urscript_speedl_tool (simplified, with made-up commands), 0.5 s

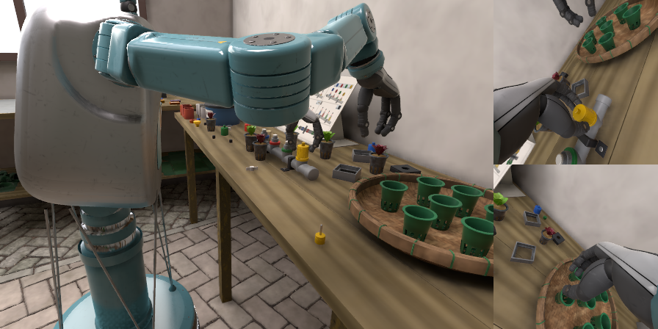R 280 145 627, 0 100 0, 93 0 36, 30, tips 15 24 125, 24 69 125, 6 69 125. L 162 235 799, 2 100 0, -99 2 12, 34, tips 15 -22 124, 24 -71 126, 7 -71 125. Base. Camera 1078, 0 34 94, 100 -1 0

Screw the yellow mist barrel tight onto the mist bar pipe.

right: speedl(in_tool([0.000, 0.000, 0.000, 0.00, 0.00, 0.00]), a=5)
right: rq_move(176)
right: set_thumb([0.000, 0.000, 0.000])
right: set_index([0.000, 0.000, 0.000])
right: set_middle([0.000, 0.000, 0.000])
left: speedl(in_tool([0.003, 0.002, 0.001, 0.00, 0.00, 0.03]), a=5)
left: rq_move(183)
left: set_thumb([0.000, -0.008, -0.001])
left: set_index([0.000, 0.007, 0.000])
left: set_middle([0.000, 0.004, 0.000])
set_base([0.000, 0.000, 0.000])
